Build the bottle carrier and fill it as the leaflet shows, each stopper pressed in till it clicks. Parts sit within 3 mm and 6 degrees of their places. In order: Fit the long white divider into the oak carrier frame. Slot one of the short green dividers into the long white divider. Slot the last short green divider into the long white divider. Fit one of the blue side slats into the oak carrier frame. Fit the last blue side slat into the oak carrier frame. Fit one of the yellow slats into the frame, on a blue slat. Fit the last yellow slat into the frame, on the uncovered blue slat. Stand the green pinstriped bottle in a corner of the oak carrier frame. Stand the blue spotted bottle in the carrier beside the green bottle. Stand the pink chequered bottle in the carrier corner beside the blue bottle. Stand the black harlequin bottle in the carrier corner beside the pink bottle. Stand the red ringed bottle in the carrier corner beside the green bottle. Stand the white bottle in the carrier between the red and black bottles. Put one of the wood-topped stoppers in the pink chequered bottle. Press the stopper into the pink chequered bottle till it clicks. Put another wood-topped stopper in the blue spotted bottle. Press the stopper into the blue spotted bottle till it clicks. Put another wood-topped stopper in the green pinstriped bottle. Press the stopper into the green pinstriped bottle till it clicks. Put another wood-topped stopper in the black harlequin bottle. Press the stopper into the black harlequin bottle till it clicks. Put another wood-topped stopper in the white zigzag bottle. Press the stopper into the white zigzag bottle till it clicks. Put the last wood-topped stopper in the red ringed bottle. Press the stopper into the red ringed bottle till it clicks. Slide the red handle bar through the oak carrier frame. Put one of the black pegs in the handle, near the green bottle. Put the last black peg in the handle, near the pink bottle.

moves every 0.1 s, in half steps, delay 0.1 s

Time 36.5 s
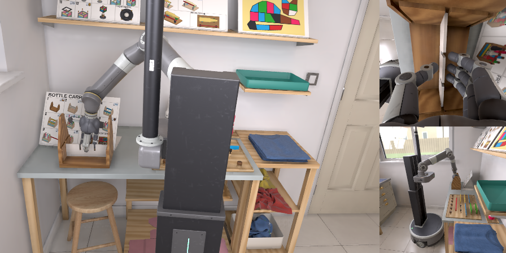C522 R384679603483598511492487599019t500478675i530521678m500520678r470520678e465542583

R503442500
R506424508498504497500
R510420520494508492500e531472501
R523426540492514489500
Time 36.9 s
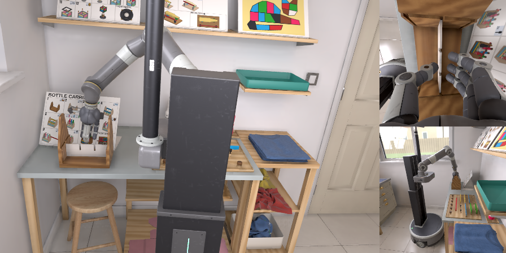C522 R385665604485598511494488599019t500478675i530521678m500520678r470520678e469535581

R537438562489518486500
R550450575487518482500
R559460581487518482500
R566468578488518484500
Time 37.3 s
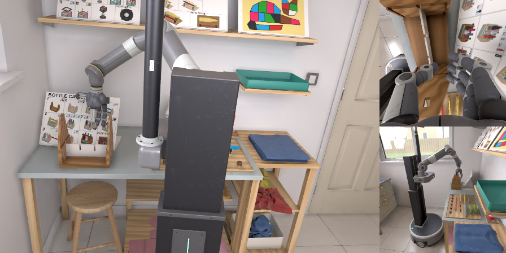C522 R395652618497600504506496600019t500478675i530521678m500520678r470520678e476532583

R574474572490514487500
R583482563493510490500e535504519
R591490554496506491500e543498517
R597498545498500494500e550490513
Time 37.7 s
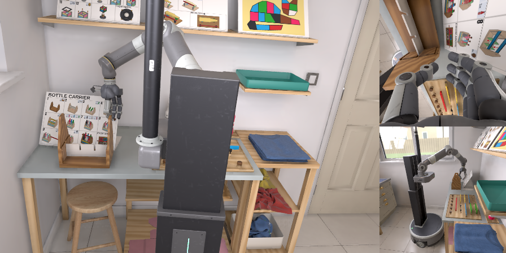C522 R412647633505600497515502599019t500478675i530521678m500520678r470520678e482534587

R599502538500496497500e557482509
R601504531502494499500e562478506
R602506528502492499500e562478503
R602510525503490500500e563480500
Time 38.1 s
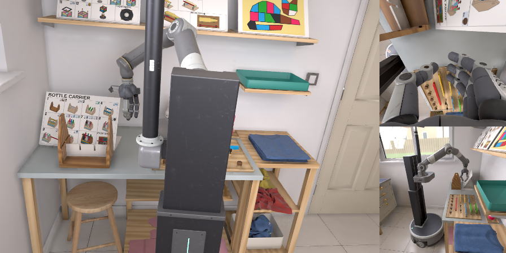C522 R434647641507600498512501599019t500478675i530521678m500520678r470520678e495530589

R604510524504490502500e566480498
R604512521503490500500e565484496
R603512523506488501500e564486494
R603514523506488501500
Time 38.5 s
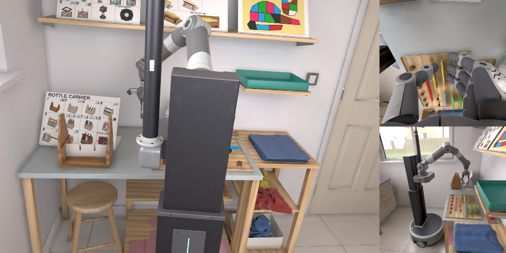C522 R458650646506600501504499600019t500478675i530521678m500520678r470520678e509525588

R603512523504488502500
R604510521504488502500
R603512520504488502500
R603514520503488500500e563500490
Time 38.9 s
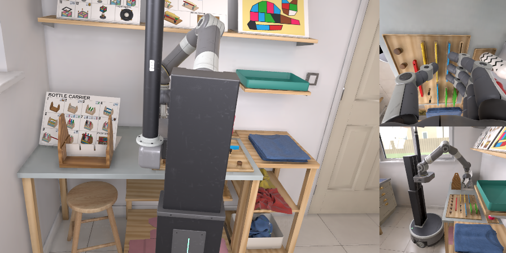C522 R481653651504600505494495600019t500478675i530521678m500520678r470520678e524523586

R601514521506488501500e563504490
R603514520506488501500e562506488
R603514520506488501500e562508488
R604516521506488501500
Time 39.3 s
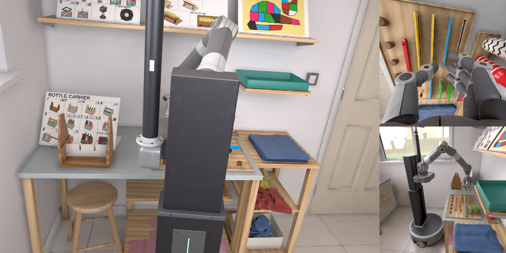C522 R504656656503600509484491598019t500478675i530521678m500520678r470520678e538524584

R604516521506488501500
R601518521506488501500
R601520521506488501500
R601526521506486501500e563532487
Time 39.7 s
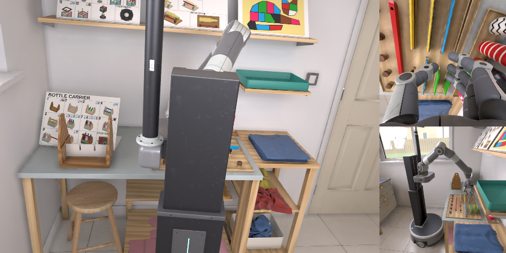C522 R526660660501599513475487596019t500478675i530521678m500520678r470520678e551527581

R600530519506486501500e563538487
R586538515506486501500e554540492
R561546511507488500500e540540497
R536540508504492499500
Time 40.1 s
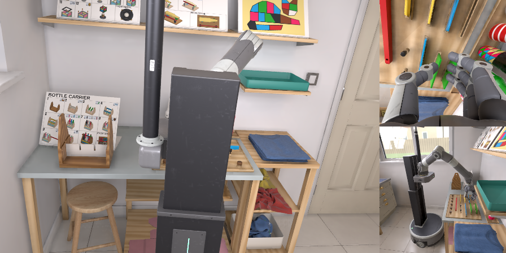C522 R547668664498598517465483592019t500478675i530521678m500520678r470520678e564535578

R512520503
R503504500502500499500
hold
hold
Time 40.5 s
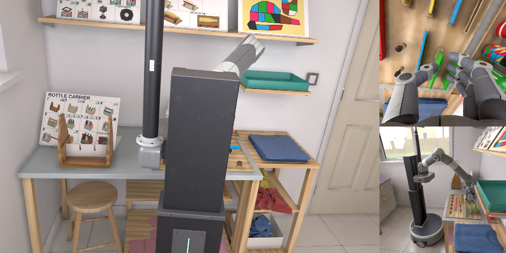C522 R550672665498598519462482591019t500478675i530521678m500520678r470520678e568540579

hold
R499514498t500503500i500496500m500496500r500496500
R499528498502500499500t500504500i500495500m500495500
R499532498i500495500m500495500r500496500
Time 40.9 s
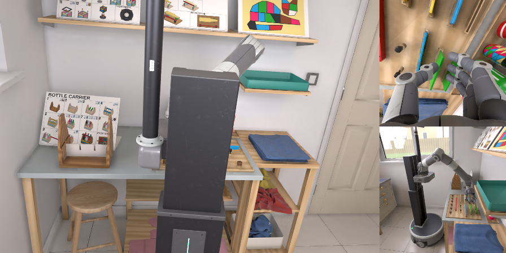C522 R550674665498598519463482591017t500479675i530519678m500519678r470519678e567540579

R499530498503500500500t500504500i500495500m500495500r500496500
R499530498t500504500i500495500m500495500r500496500
R499526498i500495500m500495500r500496500
R500514500t500504500i500495500m500499500r500495500
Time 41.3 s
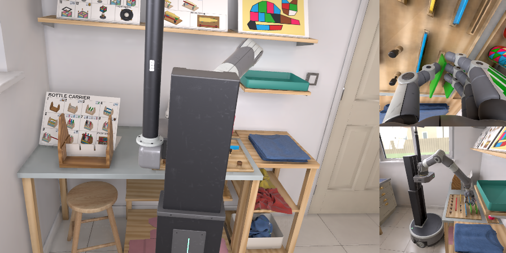C522 R550681664498598520462481591007t500483675i530513678m500514678r470514678e567544581

Rt500504501i500495500
Rt500499500i500495500r500495500
R500500500t500499500i500499500m500498499r500499500
Rt500510495i500495497m500492497r500496498
